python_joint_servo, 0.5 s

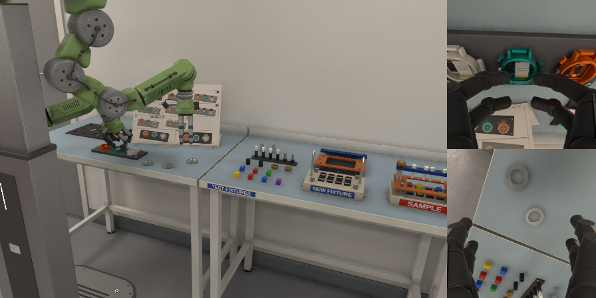R joints 30 -36 76 71 123 145 65, 372 -367 135, 0 0 -100, 89 46 0, 126, tips 18 -74 147, 18 74 147, -18 74 147, -18 -74 147. L joints -46 -9 8 107 129 109 99, 393 -21 32, 38 1 -92, -1 100 0, 26, tips 18 21 131, 18 -21 131, -18 -20 131, -18 21 131. Torso joints 765. Base. Camera -878 -1041 612, 87 35 -36, 38 -92 1
right.servo_j([0.526, -0.621, 1.327, 1.237, 2.139, 2.523, 1.131])
right.gripper.move(0.126)
right.move_thumb(0.018, -0.074, 0.147)
right.move_index(0.018, 0.074, 0.147)
right.move_middle(-0.018, 0.074, 0.147)
right.move_ring(-0.018, -0.074, 0.147)
left.servo_j([-0.796, -0.162, 0.137, 1.873, 2.243, 1.909, 1.721])
left.gripper.move(0.026)
left.move_thumb(0.018, 0.021, 0.131)
left.move_index(0.018, -0.021, 0.131)
left.move_middle(-0.018, -0.020, 0.131)
left.move_ring(-0.018, 0.021, 0.131)
torso.move(0.765)
base.move(0.000, 0.000, 0.000)

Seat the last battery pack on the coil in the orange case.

left.servo_j([-0.698, -0.174, 0.181, 1.911, 2.224, 2.010, 1.636])
left.gripper.move(0.032)
left.move_thumb(0.019, 0.024, 0.131)
left.move_index(0.018, -0.024, 0.131)
left.move_middle(-0.018, -0.023, 0.131)
left.move_ring(-0.018, 0.024, 0.131)
